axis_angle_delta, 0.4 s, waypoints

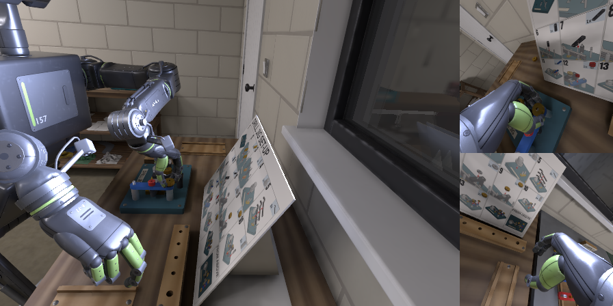R 504 -342 122, -1 0 -100, 100 0 -1, 50, tips 15 14 124, 24 79 125, 6 79 125, -10 41 66, -21 39 59. L 447 -11 86, 0 0 -100, -31 -95 0, 22, tips 15 -29 124, 24 -66 125, 6 -67 125, -9 -41 62, -21 -40 56. Base. Camera 730 -585 478, -17 89 -43, 98 21 6

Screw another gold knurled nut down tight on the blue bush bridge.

right position: 0.0 0.0 0.0; thumb: 0.0 0.0 0.0; index: 0.0 0.0 0.0; middle: 0.0 0.0 0.0; ring: 0.0 0.0 -0.1; little: 0.1 0.0 -0.1
left position: 0.0 0.0 0.0; rotation: 0.00 0.01 -1.00 40.2; gripper: 0.7; thumb: 0.1 -1.4 -0.4; index: -0.1 0.8 -0.2; middle: 0.0 0.8 -0.3; ring: -0.1 0.0 -0.5; little: 0.0 -0.1 -0.3
base: 0.0 0.0 0.0
